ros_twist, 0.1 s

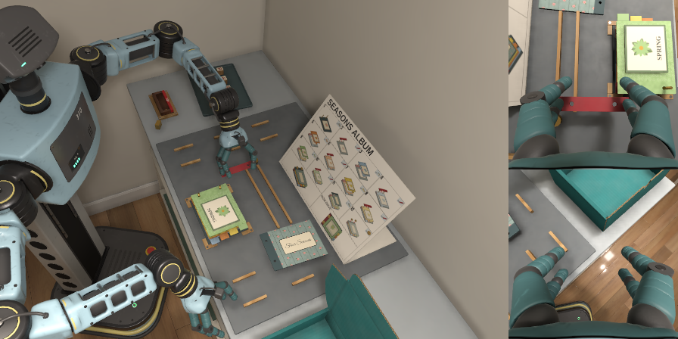R 546 -323 109, 56 -10 -82, -18 -98 0, 78, tips 19 -47 131, 19 47 131, -19 47 131, -19 -47 131. L 524 147 95, 28 -43 -86, -84 -54 -1, 66, tips 19 44 133, 19 -37 133, -19 -54 131, -19 55 132. Base. Camera 630 -654 1132, -5 61 -79, 99 12 4

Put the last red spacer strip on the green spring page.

right_twist: {linear: {x: 0.000, y: 0.000, z: 0.000}, angular: {x: 0.00, y: 0.00, z: 0.00}}
right_gripper: {position: 0.078}
right_thumb: {thumb_x: 0.000, thumb_y: 0.000, thumb_z: 0.000}
right_index: {index_x: 0.000, index_y: 0.000, index_z: 0.000}
right_middle: {middle_x: 0.000, middle_y: 0.000, middle_z: 0.000}
right_ring: {ring_x: 0.000, ring_y: 0.000, ring_z: 0.000}
left_twist: {linear: {x: -0.172, y: -0.143, z: 0.012}, angular: {x: -0.06, y: -0.08, z: -0.04}}
left_gripper: {position: 0.065}
left_thumb: {thumb_x: 0.000, thumb_y: 0.000, thumb_z: 0.000}
left_index: {index_x: 0.000, index_y: 0.000, index_z: 0.000}
left_middle: {middle_x: 0.000, middle_y: 0.000, middle_z: 0.000}
left_ring: {ring_x: 0.000, ring_y: 0.000, ring_z: 0.000}
cmd_vel: {linear: {x: 0.000, y: 0.000}, angular: {z: 0.00}}
